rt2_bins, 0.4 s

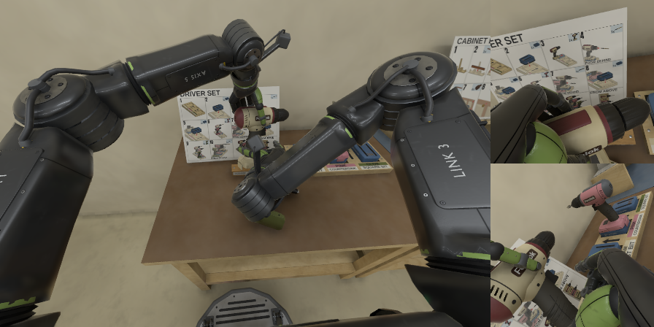R 490 -86 215, 92 27 -28, 26 -96 -8, 71, tips 15 -12 123, 15 104 124, 6 44 78, -11 40 68, -22 38 63. L 563 -89 265, -12 -37 -92, -92 -32 24, 45, tips 14 -15 124, 21 -75 125, 4 -74 125, -12 -71 121, -27 -73 109. Base. Camera 106 -8 539, 70 -6 -71, -9 -100 0

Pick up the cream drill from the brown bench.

0 126 127 128 125 130 130 102 128 138 129 127 117 129 128 128 128 128 128 128 128 128 127 128 133 129 128 128 128 175 128 128 128 128 128 128 128 128 128 128 128 128 128 128 128 128 128 128
